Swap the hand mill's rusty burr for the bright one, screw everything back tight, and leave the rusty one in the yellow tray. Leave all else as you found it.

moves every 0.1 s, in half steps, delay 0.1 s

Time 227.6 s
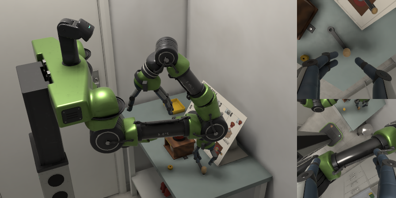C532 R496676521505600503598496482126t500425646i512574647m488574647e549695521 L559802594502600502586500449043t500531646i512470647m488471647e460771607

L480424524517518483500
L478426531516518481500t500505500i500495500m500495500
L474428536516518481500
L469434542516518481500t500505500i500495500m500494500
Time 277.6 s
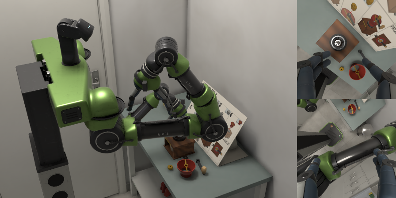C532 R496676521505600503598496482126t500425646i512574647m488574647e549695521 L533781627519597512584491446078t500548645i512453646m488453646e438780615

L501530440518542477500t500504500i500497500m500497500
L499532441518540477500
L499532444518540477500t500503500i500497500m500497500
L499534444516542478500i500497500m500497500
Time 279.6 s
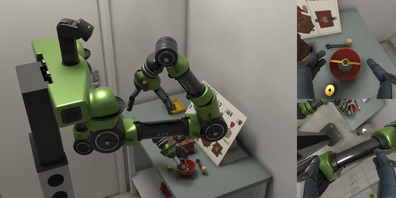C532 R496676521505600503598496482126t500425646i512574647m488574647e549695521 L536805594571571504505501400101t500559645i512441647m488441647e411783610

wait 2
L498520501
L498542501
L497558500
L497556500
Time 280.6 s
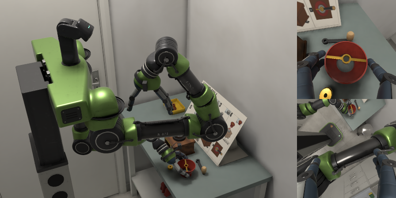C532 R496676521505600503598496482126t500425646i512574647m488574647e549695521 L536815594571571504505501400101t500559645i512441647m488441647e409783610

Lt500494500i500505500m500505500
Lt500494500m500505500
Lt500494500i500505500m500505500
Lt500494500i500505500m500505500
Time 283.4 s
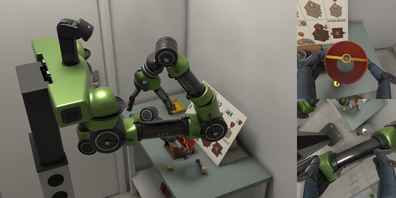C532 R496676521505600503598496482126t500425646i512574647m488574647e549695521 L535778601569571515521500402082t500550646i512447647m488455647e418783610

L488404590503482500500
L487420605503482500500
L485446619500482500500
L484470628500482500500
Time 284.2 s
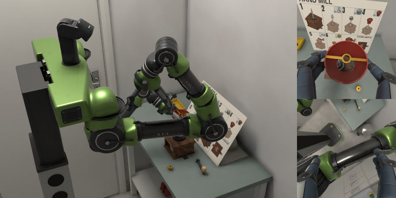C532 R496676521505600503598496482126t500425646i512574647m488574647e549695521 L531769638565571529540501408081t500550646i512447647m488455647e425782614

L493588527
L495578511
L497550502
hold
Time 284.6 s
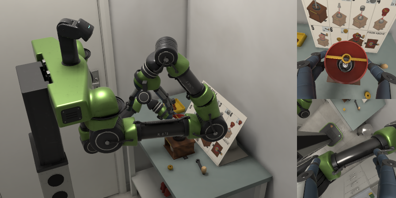C532 R496676521505600503598496482126t500425646i512574647m488574647e549695521 L530781641564571530541502409081t500550646i512447647m488455647e418783611

hold
hold
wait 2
L497506500
L499514498
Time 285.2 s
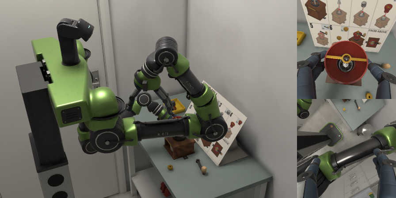C532 R496676521505600503598496482126t500425646i512574647m488574647e549695521 L530781641564571530541502409081t500550646i512447647m488455647e417783611

L499524498500498500500
L500528500
L497528500
L497530500
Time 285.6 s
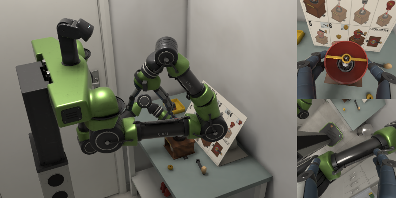C532 R496676521505600503598496482126t500425646i512574647m488574647e549695521 L531786641564571531542502409081t500550646i512447647m488455647e415783610

L497530500
L497528500
L498520501
hold
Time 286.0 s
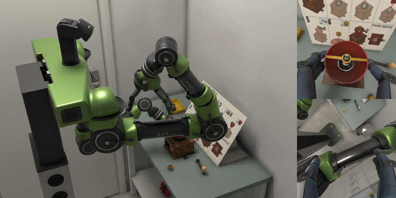C532 R496676521505600503598496482126t500425646i512574647m488574647e549695521 L531790641564571531542502409081t500550646i512447647m488455647e413783609

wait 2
Lt500496500i500503500m500503500
Lt500499500i500501500m500501500
Lt500501500i500499500m500499500
Lt500502500i500498500m500498500
Lt500503500i500497500m500496500
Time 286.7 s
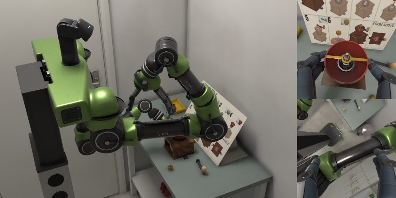C532 R496676521505600503598496482126t500425646i512574647m488574647e549695521 L531791641564571531542502409085t500552646i512446647m488454647e413783609

Lt500504500i500495500m500495500
Lt500508500i500493500m500488500
Li500496500
Li500499500
Li500501500m500497500
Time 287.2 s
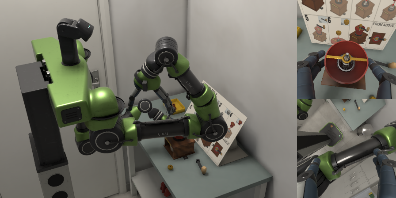C532 R496676521505600503598496482126t500425646i512574647m488574647e549695521 L530791641564571531542502409101t500559646i512440647m488443647e413783609

hold
hold
L497468500
L497440500
L500414497497498502500t500496500i500503500m500503500
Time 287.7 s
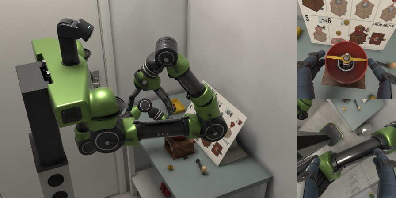C532 R496676521505600503598496482126t500425646i512574647m488574647e549695521 L530788641564571531542502409102t500560646i512441647m488441647e414783610

L504408495495494506500t500497500
L509412486491488511500i500502500m500502500
L514422475488484514500t500495500i500504500m500504500
L524440458485482516500t500499500i500501500m500500499
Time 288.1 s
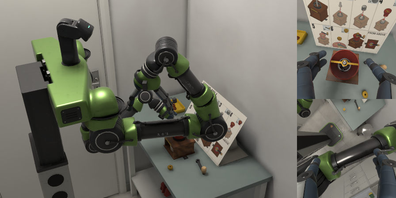C532 R496676521505600503598496482126t500425646i512574647m488574647e549695521 L532774639559575531546500411095t500556646i512444647m488444647e425782614

L532460445485480516500t500496500i500503500m500503500
L538482436483480517500t500497500i500503500m500503500
L540498432485480516500t500495500i500505500m500506500
L541512433485482516500t500495500i500505500m500505500
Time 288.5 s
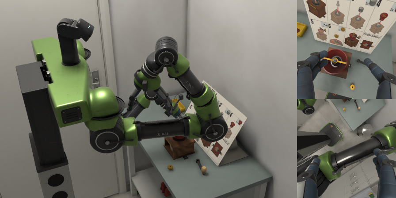C532 R496676521505600503598496482126t500425646i512574647m488574647e549695521 L538770628546583530557497418085t500551646i512448647m488449646e436780614

L539522435485482516500t500495500i500505500m500505500
L539528437485482516500t500495500i500505500m500506500
L539534437483480517500t500495500i500505500
L537538439482480516500t500495500i500505500m500505500
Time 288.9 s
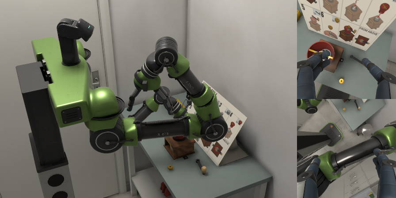C532 R496676521505600503598496482126t500425646i512574647m488574647e549695521 L545775618535590526566496425073t500545646i512454647m488455646e444778612

L535540440483480515500t500495500i500505500m500505500
L533544444483482515500t500495500i500505500m500505500
L532546445485482516500t500495500i500505500m500505500
L531550448485482516500t500496500i500505500m500505500
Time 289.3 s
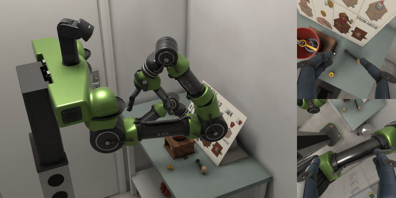C532 R496676521505600503598496482126t500425646i512574647m488574647e549695521 L550782609524595521574496433062t500539646i512460647m488461646e450776610

L531552451485482516500t500495500i500505500m500505500
L531556451485482516500t500496500i500505500m500505500
L529556452483480515500t500495500i500505500m500505500
L527560456483480515500t500496500i500505500m500505500
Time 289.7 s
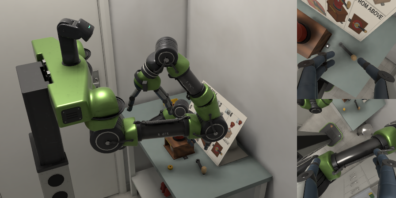C532 R496676521505600503598496482126t500425646i512574647m488574647e549695521 L555790602514598516580498440052t500535646i512465647m488466646e455774608

L525562460483480515500t500495500i500505500m500505500
L521566465483482517500t500496500i500505500m500505500
L521568468485482516500t500495500i500505500m500505500
L514568475485482516500t500496500i500505500m500505500
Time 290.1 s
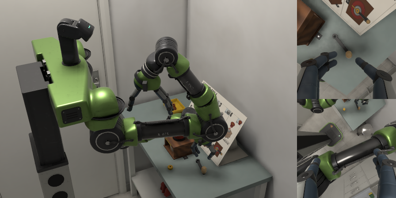C532 R496676521505600503598496482126t500425646i512574647m488574647e549695521 L559801595504600508586501449041t500529646i512470647m488471646e459772606

L510564483485484513500i500502500m500502500
L505546489489488508500t500494498i500504499m500504499
Lt500499500i500502500m500501500
Lt500501500
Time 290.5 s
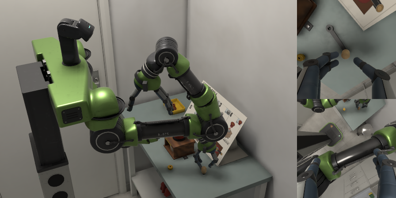C532 R496676521505600503598496482126t500425646i512574647m488574647e549695521 L560810593497600501590503456033t500524645i512474646m488475646e461770606

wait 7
L497498502
hold
hold
L497518502
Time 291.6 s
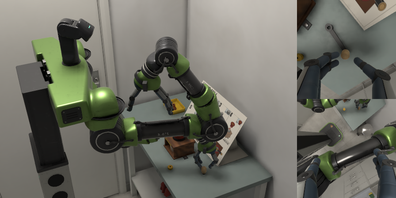C532 R496676521505600503598496482126t500425646i512574647m488574647e549695521 L560810593497600501590503456035t500527645i512475647m488475646e461771606

L495536504501500502500
L495548504
L495544504
L496530501
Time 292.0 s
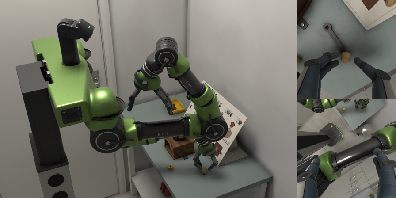C532 R496676521505600503598496482126t500425646i512574647m488574647e549695521 L560817593496600502590504456035t500527645i512475647m488475646e460771606

hold
hold
L498500501t500496500i500504500m500504500
Li500505500
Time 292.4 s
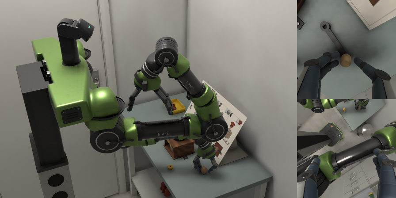C532 R496676521505600503598496482126t500425646i512574647m488574647e549695521 L560818593496600502590504456033t500526645i512475647m488475646e460771606

Lt500496500i500505500m500504500
Lt500496500i500505500m500504500
Lt500496500i500505500m500504500
Lt500496500i500505500m500504500
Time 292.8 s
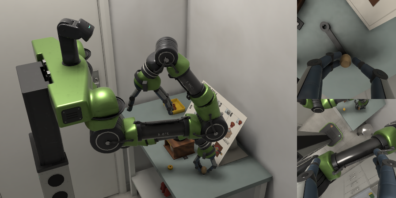C532 R496676521505600503598496482126t500425646i512574647m488574647e549695521 L560818593496600502590504456022t500521645i512482647m488480646e460771606

Lt500496500i500505500m500504500
Lt500501500i500505500m500501500
Lt500495498i500504498m500504498
Lt500485494i500511495m500511496
Lt500477490i500516493m500516494
Lm500516494
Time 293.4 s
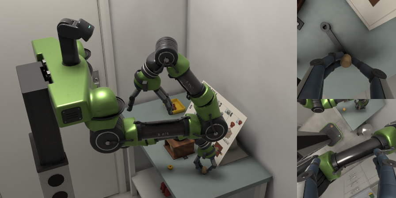C532 R496676521505600503598496482126t500425646i512574647m488574647e549695521 L560818593496600502590504456016t500518645i512485646m488483646e460771606

Lt500479490i500517493m500517494
Lm500517493
Lt500479490i500518492m500518493
Lt500478490
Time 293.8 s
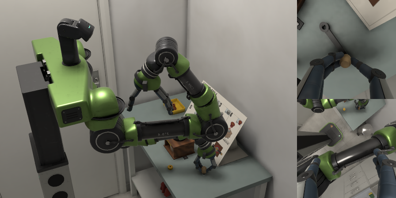C532 R496676521505600503598496482126t500425646i512574647m488574647e549695521 L560818593496600502590504456015t500516644i512485646m488483646e460771606

Li500519492m500519493
Lt500478489m500519492
Lt500477489
L497484500
L497458502500498500500
L495422504500496500500
L493388507500492500500
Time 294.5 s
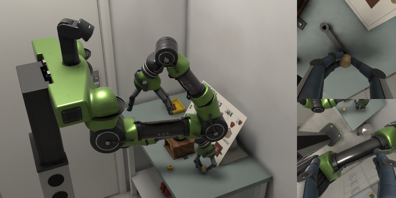C532 R496676521505600503598496482126t500425646i512574647m488574647e549695521 L560811593496600502590504457015t500516644i512485646m488483646e460771606

L488366514500490503500
L484356522500490503500
L476356535500490503500
L468360548500490503500
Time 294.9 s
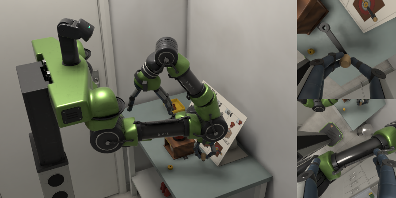C532 R496676521505600503598496482126t500425646i512574647m488574647e549695521 L558792596496600501592504461015t500516644i512485646m488483646e464769607

L457370563501488504500
L446384579501488504500
L436410593501488504500
L427438604501490504500
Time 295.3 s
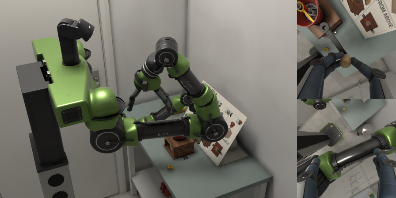C532 R496676521505600503598496482126t500425646i512574647m488574647e549695521 L550773607494600501594506467015t500516644i512485646m488483646e467767611

L433474598500492503500
L448508572500494503500
L469526542500496503500
hold
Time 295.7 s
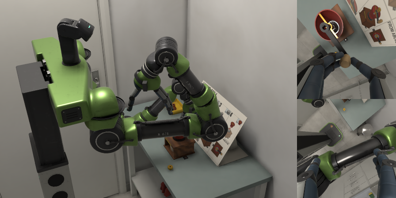C532 R496676521505600503598496482126t500425646i512574647m488574647e549695521 L542771620493600500596506471015t500516644i512485646m488483646e462770616

hold
L497502502
hold
Lt500478490i500520491m500520492
hold
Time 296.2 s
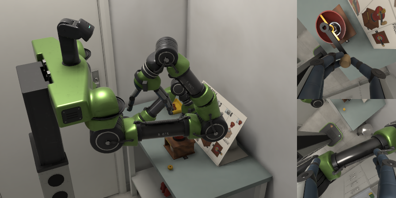C532 R496676521505600503598496482126t500425646i512574647m488574647e549695521 L541773620493600500596507471015t500516644i512485646m488483646e461770616

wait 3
L499504498501500502500
L499510498504500502500
L499518498
L499520498
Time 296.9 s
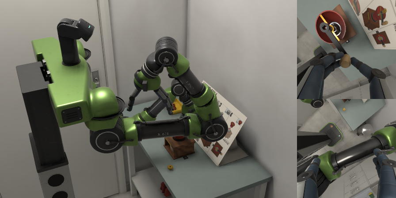C532 R496676521505600503598496482126t500425646i512574647m488574647e549695521 L541775620491600502595509472015t500516644i512485646m488483646e461770616

L499518498
L500514500
L497508500
L494506499
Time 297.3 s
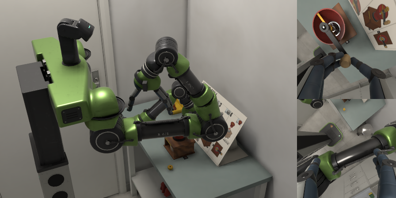C532 R496676521505600503598496482126t500425646i512574647m488574647e549695521 L541777620492600502596509472015t500516644i512485646m488483646e460771616

L494504499
L497506500
L498508501
L498512501
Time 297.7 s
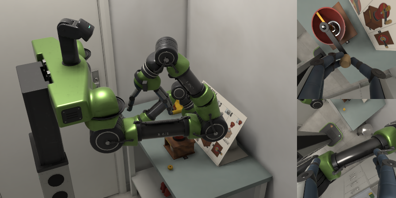C532 R496676521505600503598496482126t500425646i512574647m488574647e549695521 L541778620491600502595509472015t500516644i512485646m488483646e459772615

hold
hold
hold
hold
Lt500489496i500511496m500510496
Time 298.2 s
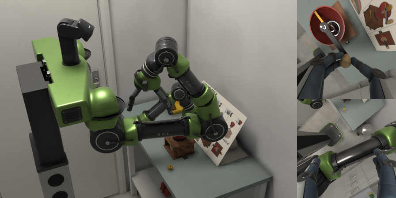C532 R496676521505600503598496482126t500425646i512574647m488574647e549695521 L541780620492600502595509472015t500516644i512485646m488483646e459772615

Lt500499500i500501500m500501500
Lt500501500i500499500m500499500
Lt500502500i500497500m500497500
Lt500503500i500496500m500496500
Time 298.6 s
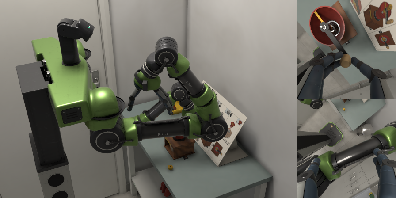C532 R496676521505600503598496482126t500425646i512574647m488574647e549695521 L541780620492600502595509472021t500520645i512483647m488480646e459772615

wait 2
Lt500502500i500496500
Lm500499500
Lt500502500
hold
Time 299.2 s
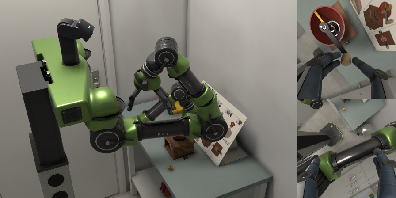C532 R496676521505600503598496482126t500425646i512574647m488574647e549695521 L541780620492600502596509472029t500523645i512477647m488477647e459772615

hold
Lt500501501
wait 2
L497472500t500502500i500498500m500498500
L493446497
L474426482499504498500m500498500
L449428463499508498500
